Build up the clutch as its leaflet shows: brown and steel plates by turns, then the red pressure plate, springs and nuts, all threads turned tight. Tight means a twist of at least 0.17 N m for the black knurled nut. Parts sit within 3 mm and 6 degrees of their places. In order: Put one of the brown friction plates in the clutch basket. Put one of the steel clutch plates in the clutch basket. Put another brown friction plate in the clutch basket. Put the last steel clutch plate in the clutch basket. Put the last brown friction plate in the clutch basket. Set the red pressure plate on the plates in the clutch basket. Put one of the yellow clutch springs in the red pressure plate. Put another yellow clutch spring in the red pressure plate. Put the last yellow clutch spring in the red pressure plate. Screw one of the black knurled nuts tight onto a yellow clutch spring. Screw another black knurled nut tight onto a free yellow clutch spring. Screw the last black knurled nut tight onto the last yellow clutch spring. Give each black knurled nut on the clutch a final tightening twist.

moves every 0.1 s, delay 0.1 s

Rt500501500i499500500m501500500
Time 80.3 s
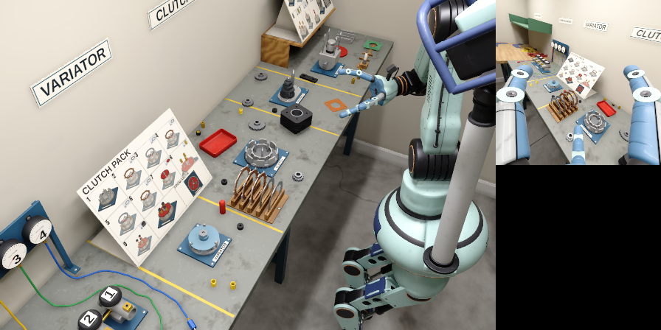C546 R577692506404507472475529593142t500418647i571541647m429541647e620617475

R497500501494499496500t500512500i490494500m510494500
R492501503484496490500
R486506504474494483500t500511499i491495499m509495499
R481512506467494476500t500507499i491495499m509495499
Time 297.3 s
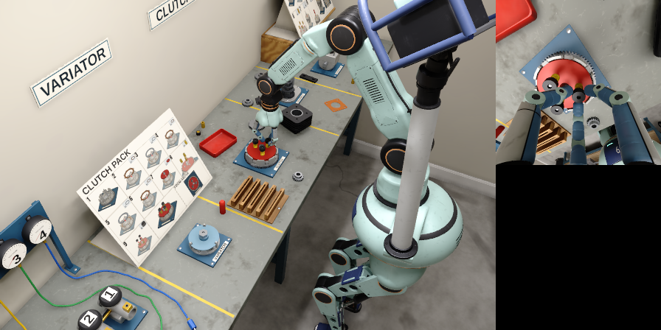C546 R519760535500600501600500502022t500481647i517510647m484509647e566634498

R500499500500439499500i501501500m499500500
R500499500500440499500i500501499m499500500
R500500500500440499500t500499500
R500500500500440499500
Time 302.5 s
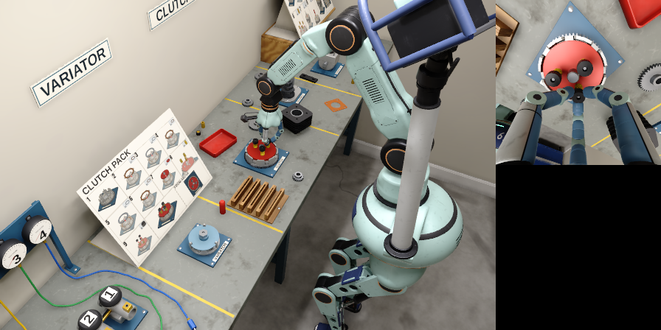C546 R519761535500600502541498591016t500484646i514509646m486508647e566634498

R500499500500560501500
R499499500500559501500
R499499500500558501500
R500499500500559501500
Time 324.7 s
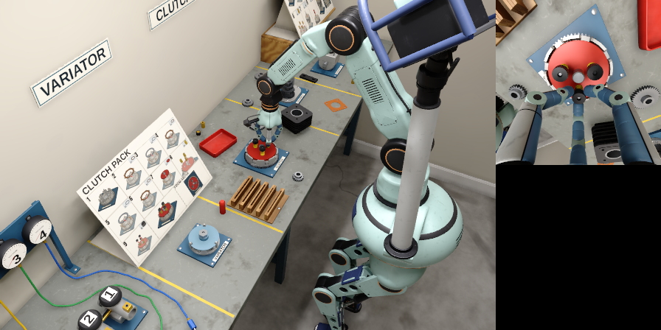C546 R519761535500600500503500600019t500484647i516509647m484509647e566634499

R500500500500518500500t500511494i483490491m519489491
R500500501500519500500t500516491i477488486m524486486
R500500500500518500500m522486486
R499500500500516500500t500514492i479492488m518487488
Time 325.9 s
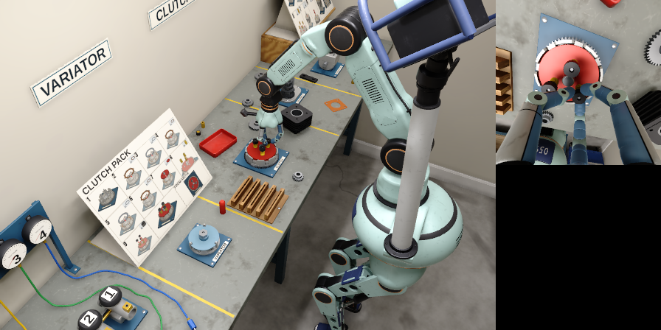C546 R518761535500600501567500575015t500485646i516503646m488510647e566634499

R500500500500511500500
R501500500500507500500i474501487m517480486
R501500500500505500500
R501500500500505500500i473502487m516479486
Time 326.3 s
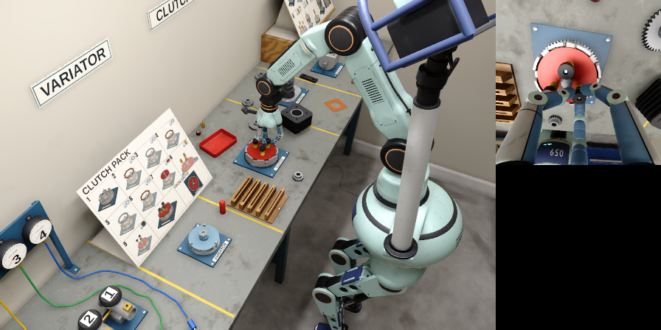C546 R518761535500600501578500563015t500486646i516503646m487510647e566634499

R501500500500505500500
R501500500500506500500i473503487m517479486
R501500500500506500500
R500500500500499500500
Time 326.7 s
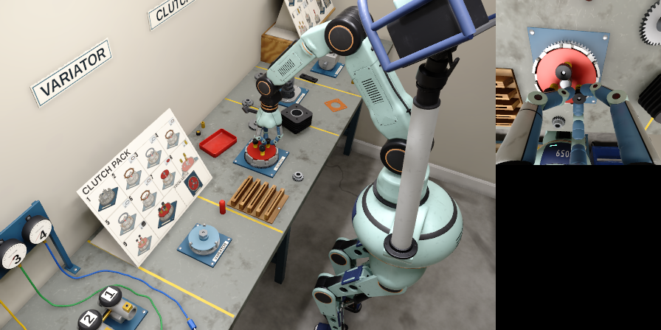C546 R518761535500600501582500557015t500486646i516503646m486508647e566634499

Ri472504487
hold
hold
hold
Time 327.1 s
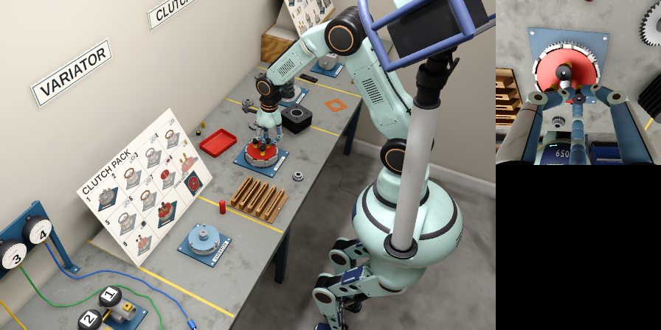C546 R518761535500600501581500558015t500486645i515505646m485507647e566635499

R501499500t500511494i478500490m517487489
R501498500t500504498i492499497m506494497
R501495500t500499500i501500500m499500500
R501490500t500497500i502502500m497501500
R500485500500500500500t500496500i503503500m496502500
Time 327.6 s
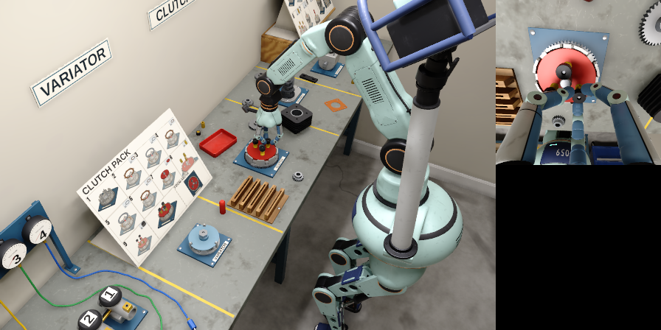C546 R518760535500600501581500558019t500484646i517504647m483508648e566634498

R499484500500496500500
R492489500500480500500i502503500m498502500
R486495499500464500500t500498500i500503500m500501499
R482499499500457500500i500503500
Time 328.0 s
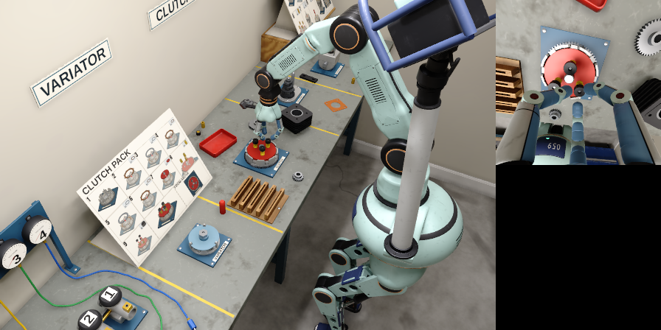C546 R516755535500600501568500573025t500481646i519508646m481510647e568632497

R482500499500456500500
R483501500500457500500t500499501
R485504500500462500500i500501500
R490509500499476500500
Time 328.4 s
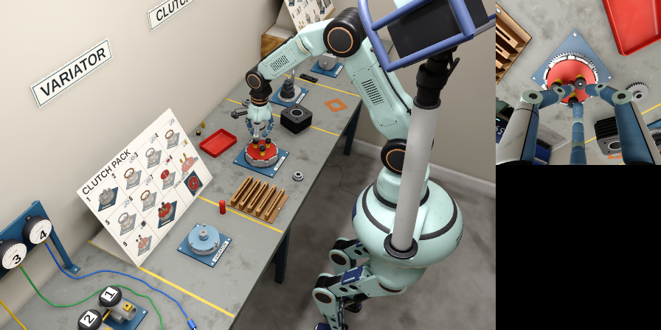C546 R509755535500600501511499599026t500479646i519510646m481510646e564635497

R496512500
R500512500
R501509500
R500507500
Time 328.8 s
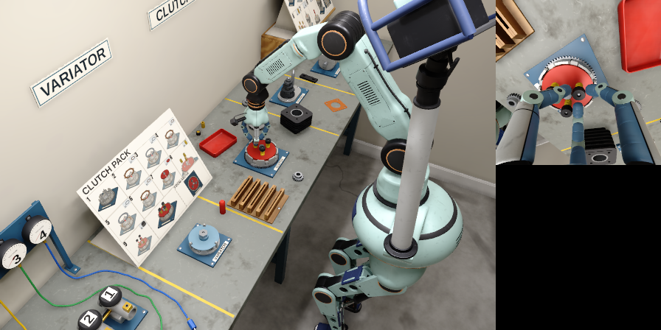C546 R507759535500600500497500600027t500479647i519510646m481510646e561638499

R500504500
R500502500
hold
hold
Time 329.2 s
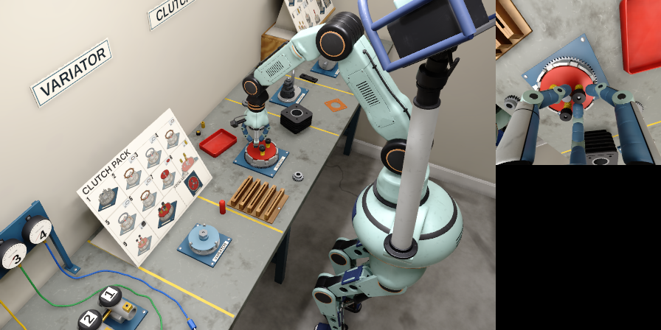C546 R507761535500600500497500600027t500479647i519510646m481510646e560639499

hold
Rt500506500i496498500m504498500
R500500500500502500500
R500500500500504500500t500506500i496498500m504498500
R500500500500507500500i496498500m505498500
R500500500500511500500t500502499i498499499m502499499
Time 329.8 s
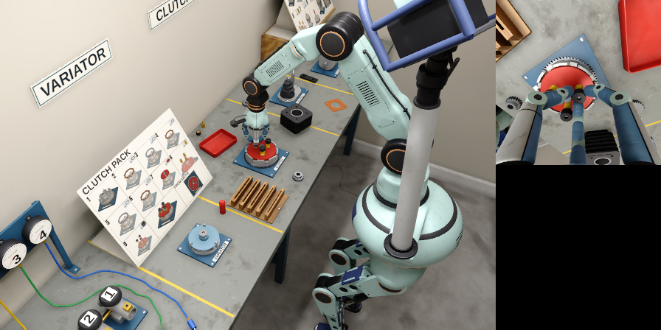C546 R507761535500600500500500600019t500483647i516509647m484509647e560639499

R500500500500515500500t500508496i490495495m509495495
R500500501500518500500t500515492i482491489m516490489
R500500501500519500500t500518490i477489486m520487487
R500500501500518500500
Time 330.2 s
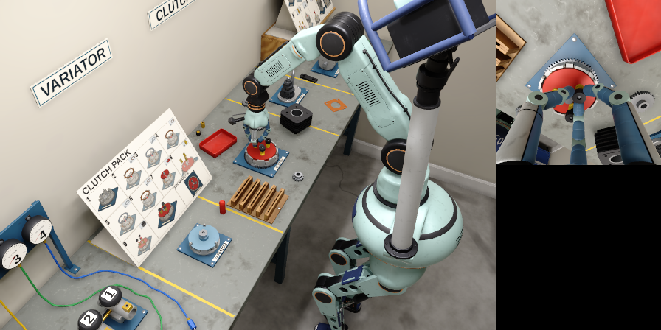C546 R507761535500600500521500598017t500485647i516507646m486509646e560639499

R500499501501515500500i477492487m518487488
R500499501501514500500i477494487
R500499501500513500500i476495487m517485488
R500499501500513500500
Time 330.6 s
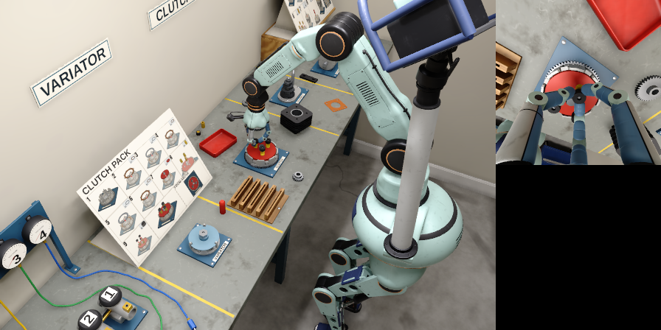C546 R507761535500600500543500590016t500485646i516505646m488510645e560639499

R500499501500513500500
R500499501500510500500i476496487m516483488
R500499501500507500500
R500499501500505500500i475497487m515481488
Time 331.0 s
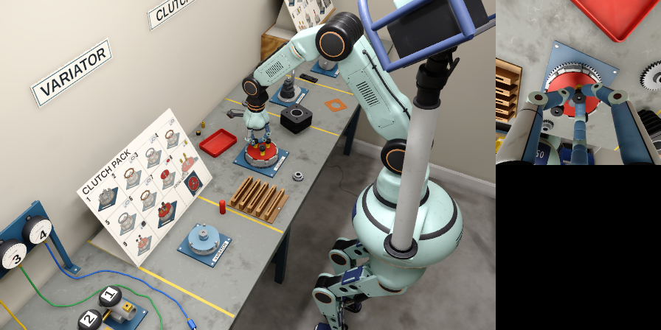C546 R507761535500600500558500581015t500485646i516505646m488511645e560639499

R500499501500504500500
R501499501500504500500
R501499501501505500500i475497487m514480487
R500499501501505500500
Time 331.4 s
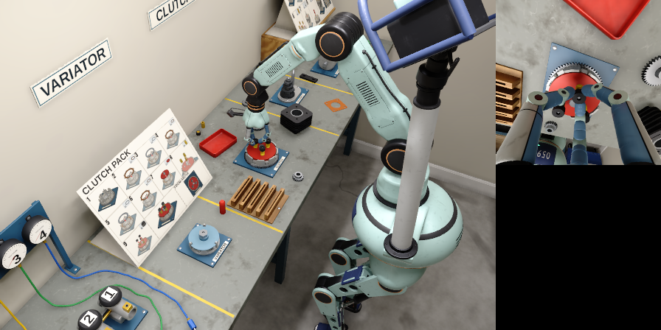C546 R507761535500600500563500578015t500485646i515505646m488511646e560639499

R500499500500505500500
R500500500500500500500
Rt501517491i475497487m514480487
hold
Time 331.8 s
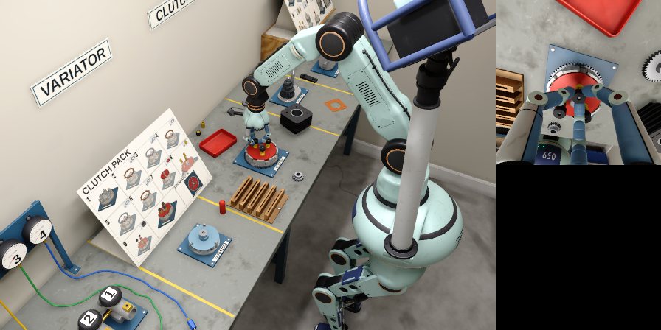C546 R507761535500600500567500575015t500485646i515506646m487509646e560639499

hold
hold
Rt501516492i477495488m516483488
R500499500t500508496i489497495m508492495
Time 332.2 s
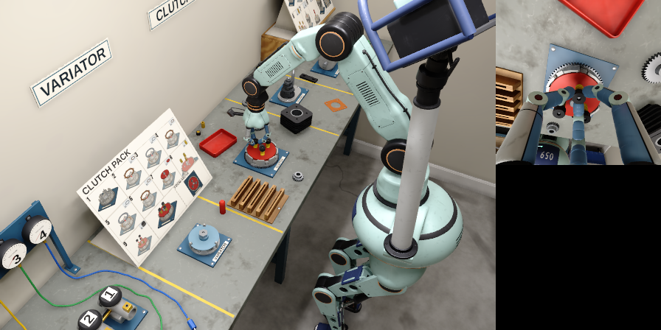C546 R507761535500600500566500575015t500485646i514508646m486508646e560639499

R500497500t500499500i500499500m500500501
R500492500t500498500i502501500m498501500
R501485500t500496500i503502500m496501500
R503476499501500502500t500488500i510507500m490505499
R506469497504500506500t500484500i512508500m487507500
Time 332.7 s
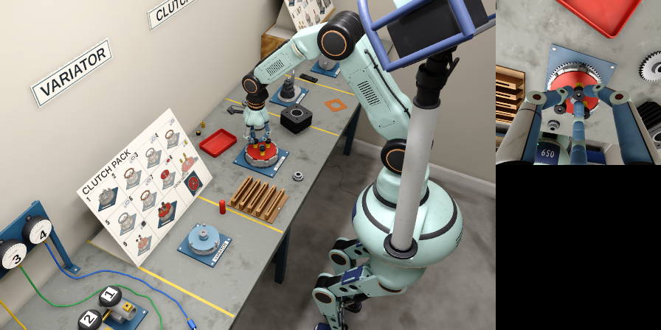C546 R507758535500600500566500575020t500483646i516508646m484510646e562637498

R512464492508500512500
R517461488511500518500t500494500
R520460487513500520500
R520462488513500520500
